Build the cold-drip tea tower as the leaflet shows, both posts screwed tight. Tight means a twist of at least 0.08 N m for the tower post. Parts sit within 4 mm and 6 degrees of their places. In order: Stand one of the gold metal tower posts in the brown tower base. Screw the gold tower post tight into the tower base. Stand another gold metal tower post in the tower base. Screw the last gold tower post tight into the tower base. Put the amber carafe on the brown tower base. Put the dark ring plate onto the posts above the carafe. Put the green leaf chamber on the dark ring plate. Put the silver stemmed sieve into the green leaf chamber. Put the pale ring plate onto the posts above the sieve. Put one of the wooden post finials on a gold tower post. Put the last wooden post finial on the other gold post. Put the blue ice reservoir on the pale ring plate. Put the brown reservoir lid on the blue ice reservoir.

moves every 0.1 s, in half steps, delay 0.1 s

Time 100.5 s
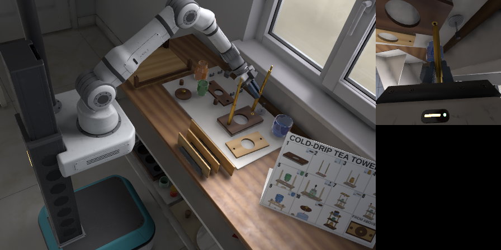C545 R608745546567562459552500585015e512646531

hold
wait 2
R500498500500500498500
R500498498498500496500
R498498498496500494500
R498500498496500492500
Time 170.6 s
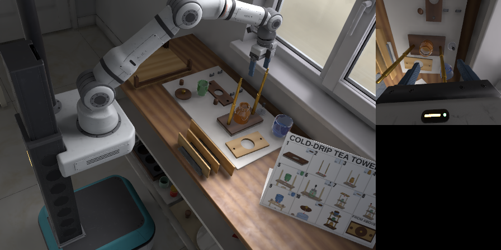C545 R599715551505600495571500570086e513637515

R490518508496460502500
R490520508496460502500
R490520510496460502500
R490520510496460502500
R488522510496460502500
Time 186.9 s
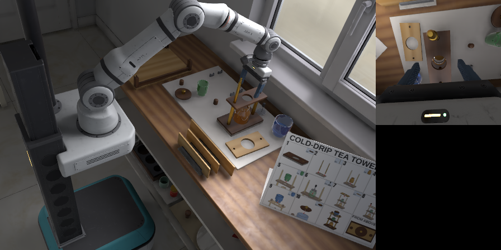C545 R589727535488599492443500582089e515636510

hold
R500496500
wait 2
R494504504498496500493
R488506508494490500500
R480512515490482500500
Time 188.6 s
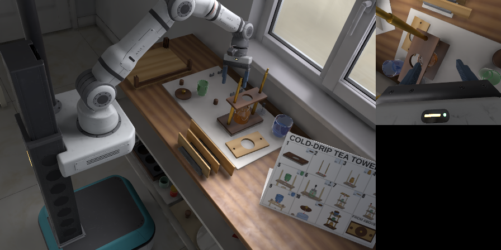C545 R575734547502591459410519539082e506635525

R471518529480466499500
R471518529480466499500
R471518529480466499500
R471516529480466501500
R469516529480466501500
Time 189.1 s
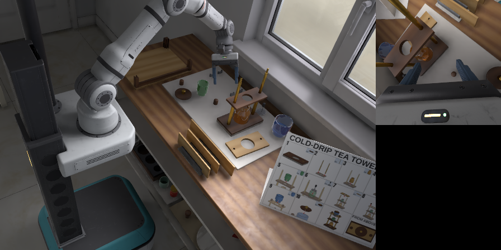C545 R568738554517583447403525507082e501637534

R471518531480466501500
R471518531482464498500
R471518533482466498500
R471516533482466498500
R471518533480466501500
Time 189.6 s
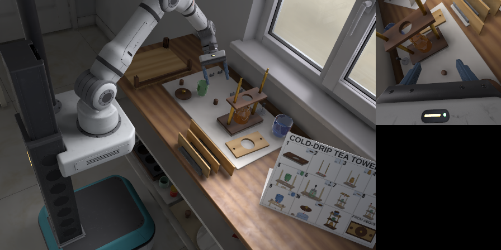C545 R561743562535573442406524474082e495638542

R471518533480464501500
R471518531480466499500
R471518533480466499500
R471518533480466499500
R471518535480464501500
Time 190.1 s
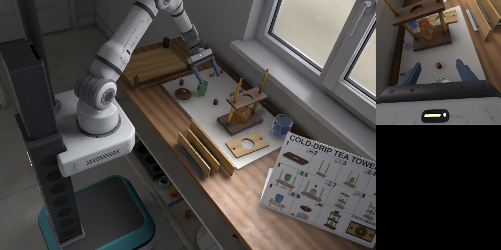C545 R554747570553563443419517444082e488642550

R471518535482464500500
R471516535482466498500
R473516533482468498500
R473516531482470498500
R481512523486476500500
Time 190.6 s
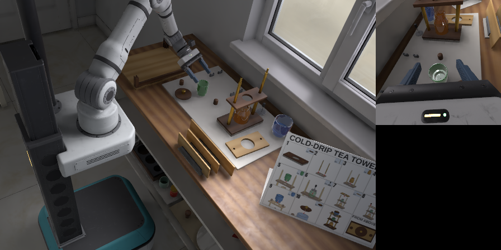C545 R546751578569554452440506420082e481645557

R486508516492484500500
R494504508496492500500
hold
hold
hold
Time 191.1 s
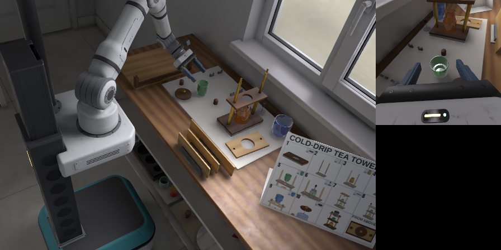C545 R543754582575550457450500413082e479647560

hold
R504504498
R508512494
R516524490
R522534487
R524538487
R524538485
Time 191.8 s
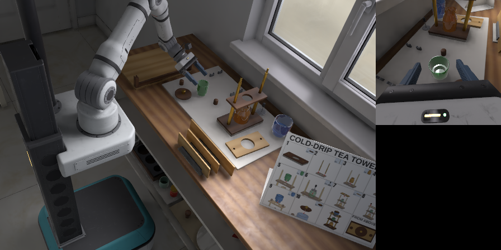C545 R546758580575550457450500413082e481650561

R520532487
R516526490
R510518496
R506510498
R502504498
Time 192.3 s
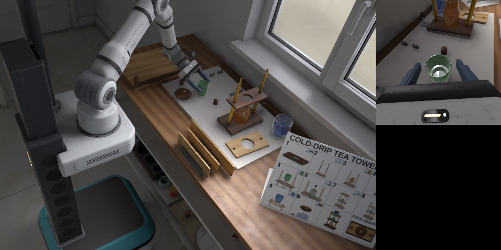C545 R551765578575550457450500413082e486655562

hold
hold
hold
R500500500500500500460
R500500500500500500460
R500500500500500500460
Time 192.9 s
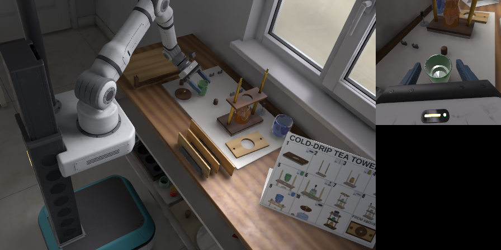C545 R551766578575550457450500413081e486656562

R500498500500500500460
R500498500500500500460
R500500500500500500460
R500500500500500500490
R500500500500500500490
R500500500500500500490
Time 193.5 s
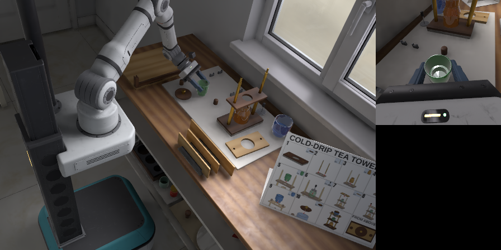C545 R551766578575550457450500413055e486656562

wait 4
R500492500
R502484498
R508464492500502500500
R520446483500504500500
R535430471500506500500
R549422457500508500500
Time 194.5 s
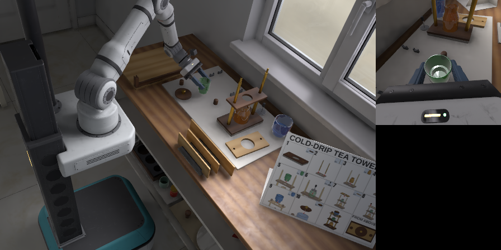C545 R553760576574550456449500414055e486651559

R556422444500508500500
R560422440500510500500
R562424438500510498500
R562424436500510498500
R562424434500510500500
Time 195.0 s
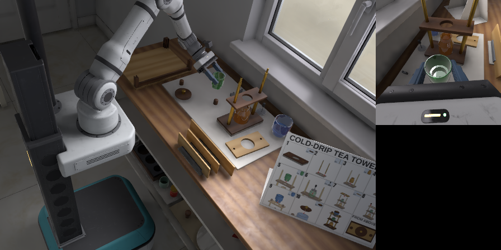C545 R567741563571550451443500418055e491638546

R560426432500512500500
R562440428500514500500
R564456424500514498500
R568478422498512498500
R566494428498510500500
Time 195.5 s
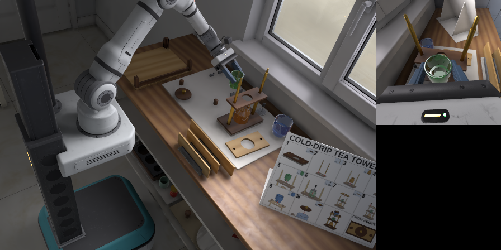C545 R582725546565551444435500424055e496631532

R552506445500506500500
R537506463500504500500
R515504482
hold
hold
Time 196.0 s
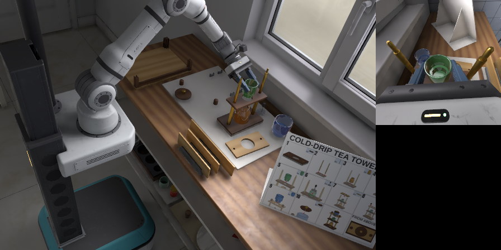C545 R594725533562550440431499428055e503633527

hold
R500498500
hold
hold
R500498500
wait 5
R500502500
R500506500500500498500
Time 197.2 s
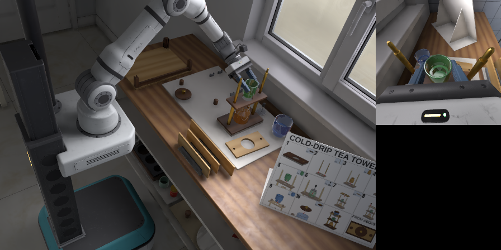C545 R594725534562550440431499428055e503633527

R500512500
R498516500
R498520500
R498524500
R500526500
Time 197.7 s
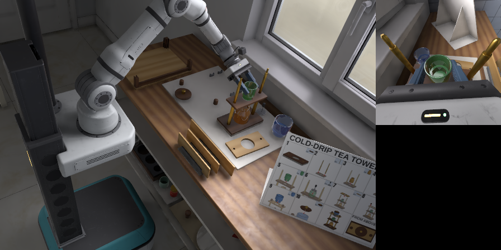C545 R594729534563550440431500428055e504635528

R500524500
R500516500
R500510500
hold
hold
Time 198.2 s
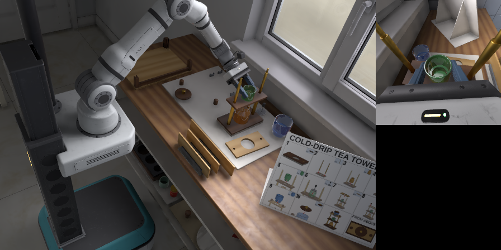C545 R594733534563550440431500428055e506638530

hold
R500498500500500500517
hold
hold
R498500500
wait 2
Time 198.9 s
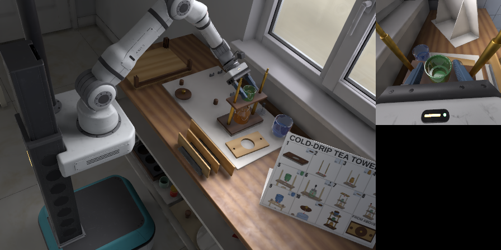C545 R594733534563550440431500428072e506638530

hold
R498494502
R494488506
R486478512
R479470519
R473456527
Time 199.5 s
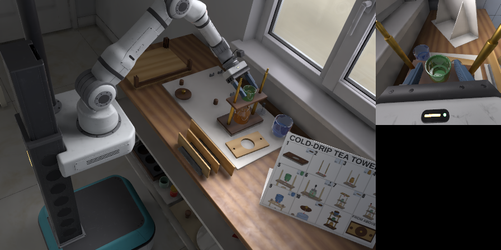C545 R593731535563550440431500428072e504636530

R467448533
R461440535
R459442535
R469452529
R479468521
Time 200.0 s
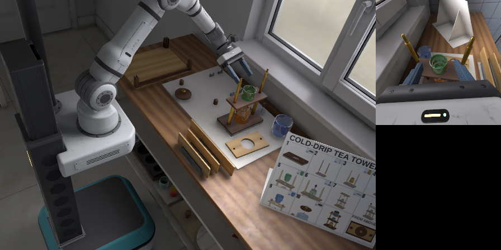C545 R584719543563550440431500428072e495629530

R490484510
hold
hold
hold
hold
R506508508500500500467
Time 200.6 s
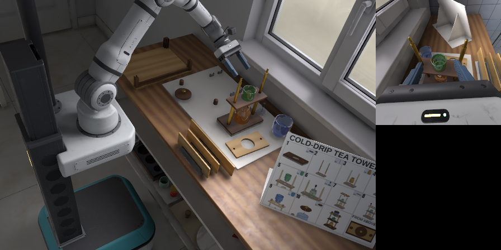C545 R582714546563550440431500428072e492627530

R514522516
R525542531500498500500
R531560541
R537574549500496500500
R541582549
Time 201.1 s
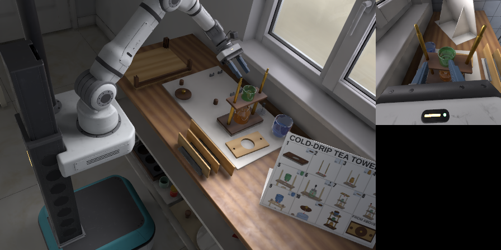C545 R587724552563550440431500427042e497634535

R547584543500496500500
R553584537
R563580528
R571572520502498500500
R576556506
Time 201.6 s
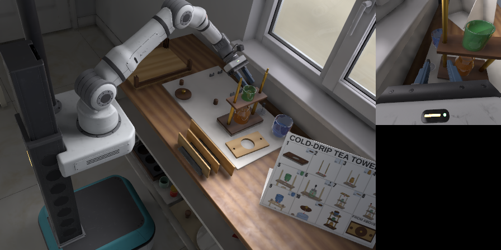C545 R600744562564550441432499426039e508655545

R576540496
R562522490500498500500
R542510493
R522500495
hold
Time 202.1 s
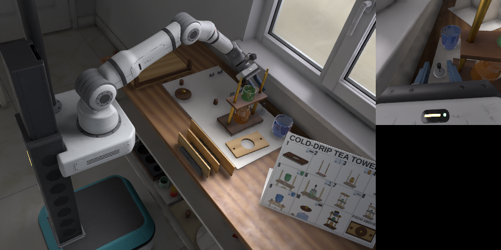C545 R615752561564550442433499426039e517671545

hold
hold
R502504496
R506512492
R512526486
R516534484
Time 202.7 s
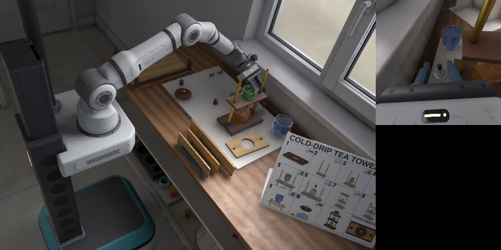C545 R616753560564550442433500425039e518672544

R517540482
R519536481
R516532484
R514524488
R508518492
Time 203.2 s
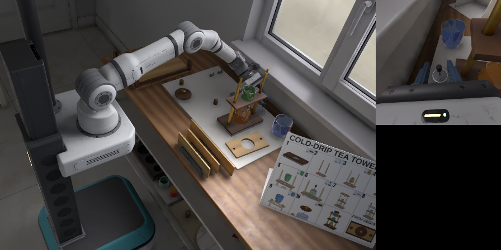C545 R620762556564550442433500425039e522679543

R506510494
hold
hold
hold
R500498500500500500461
hold
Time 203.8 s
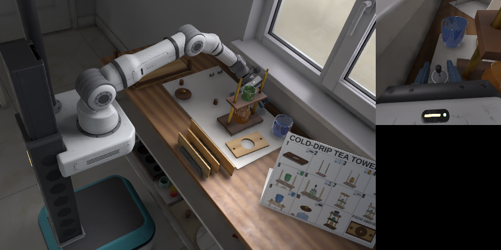C545 R622764555564550442433500425039e523682543

hold
R498500500
hold
hold
R500500500
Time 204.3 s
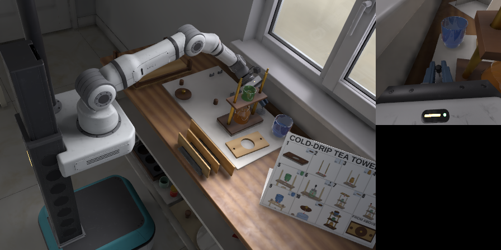C545 R621764555564550442433500425013e523681543

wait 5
R500502500
hold
hold
R500496500
R498486502
R492468510
R483450522
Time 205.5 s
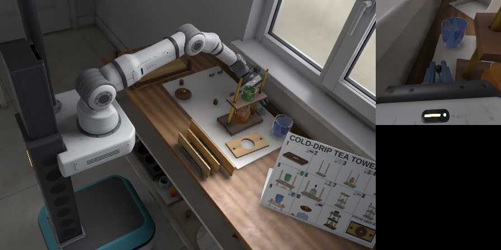C545 R621763555564550442433500425013e523681543

R469432539500498500500
R455424547500496500500
R445416548500494500500
R439414538
R437410524500494500500
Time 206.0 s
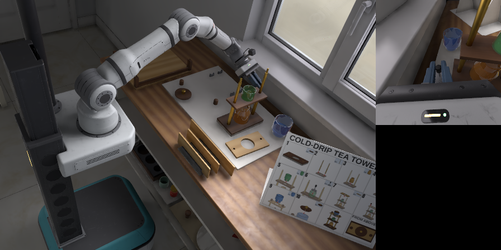C545 R611745565566550444436500423013e515667545

R434408508500494500500
R440406486500492500500
R447410467500492500500
R461414447500492500500
R472418431500492500500
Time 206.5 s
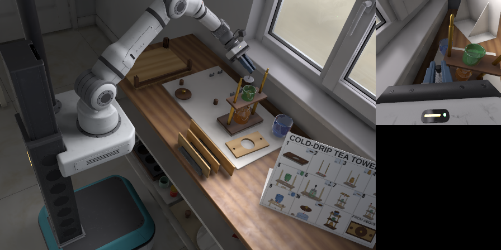C545 R597723563570550449441500419013e502643540

R490430418500492502500
R502444410500490500500
R504472410
R498494414500496500500
R492510436
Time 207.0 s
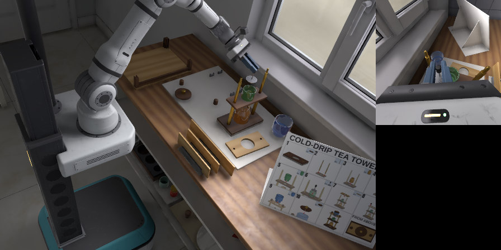C545 R595709542573550454447500415013e494625524

R489514458
R491512480
hold
hold
hold
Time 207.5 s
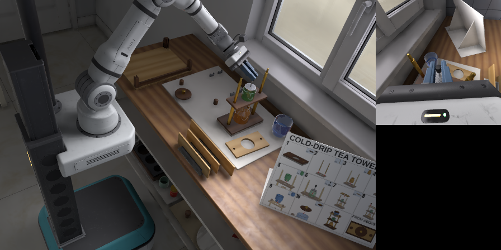C545 R593712535574550455447500415013e493622519

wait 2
R502502502
R502504502
R502510502
R500514500
R500518500
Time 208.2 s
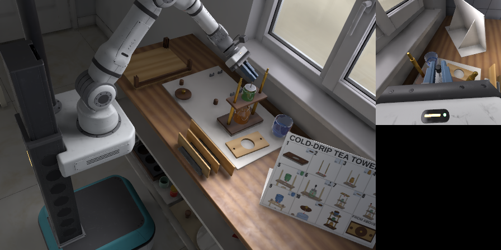C545 R594713535574550455447500415013e494623520

R500522500
R500526500
R500530500
R500530500
R498528500
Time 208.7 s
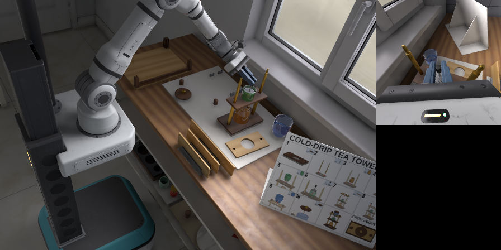C545 R594720535574550455447500415013e496625522

R498524498
R500520500
R500514500
R500508500
hold
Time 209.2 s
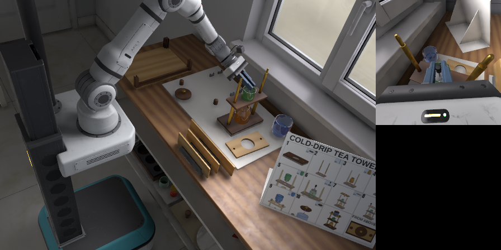C545 R594725535574550455447500415013e499628523

hold
R500500500
hold
hold
R500500500498500500517
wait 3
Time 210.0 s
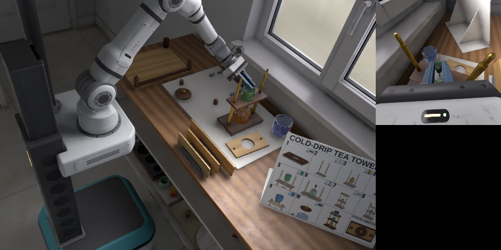C545 R594725535574550454447499415020e499628524

hold
hold
R498496500
R496492502
R488484506
R480472511
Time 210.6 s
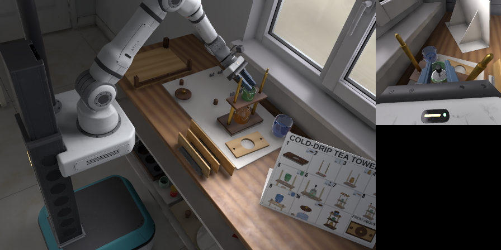C545 R593724535574550454447499415030e499628524

R474460517
R471452519
R471458519
R476468515
R484480506
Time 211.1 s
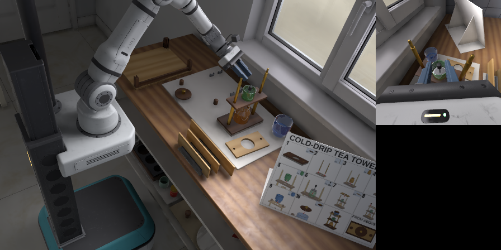C545 R587715539574550454447499415030e492623522

hold
hold
hold
R498488504502496502540
R494474508504490504540
R486458508506482508540
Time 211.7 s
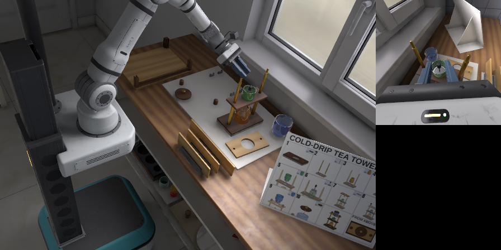C545 R585713540574550455448499415030e489621522

R480452507504474512540
R474456503504470516540
R468466495502468518540
R466482483501468520534
R463498469499468520500
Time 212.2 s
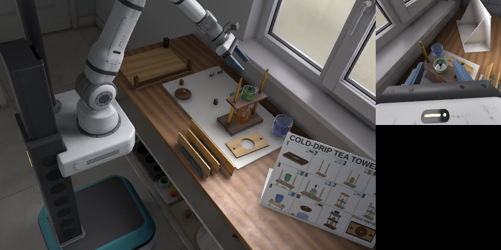C545 R580703541575560473468498405072e478612511

R463514453499468522500
R460528439497470522500
R464540427497472522500
R468550419499474522500
R478556413501478520500
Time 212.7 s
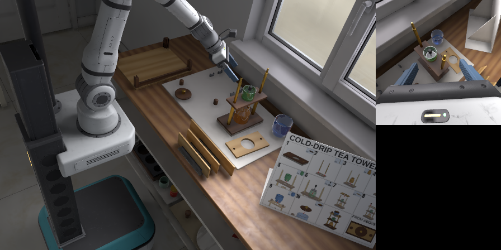C545 R571707529568573491495493400097e468606498

R484560410500482516500
R496564412502484514500
R506564416504484512500
R518558429504486508500
R523550447504488504500
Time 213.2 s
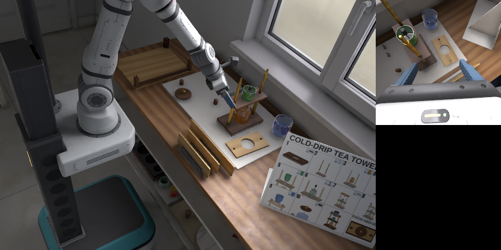C545 R568722507558581504513495401097e472606490

R527548459504488502500
R541554461506486498500
R559564464506482494500
R571572478506478490500
R578574496506474488500
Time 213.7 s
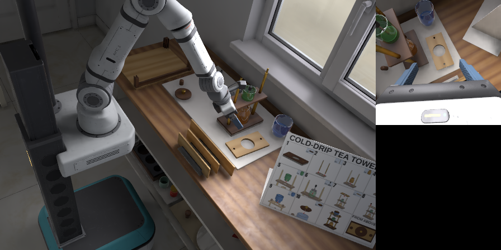C545 R577736496556581515525500403097e489613485

R576574514504474488500
R575574528504474488500
R567574536502478490500
R557572534502484492500
R539558529502490496500
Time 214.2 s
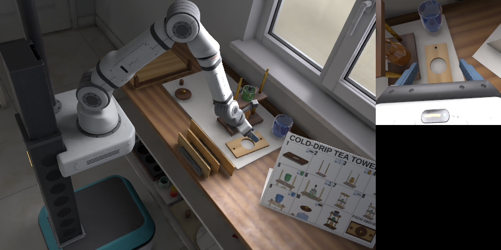C545 R596755499559575530545500411097e514630482

R523540519
R510518510500498500500
R502506504
R500500502
hold
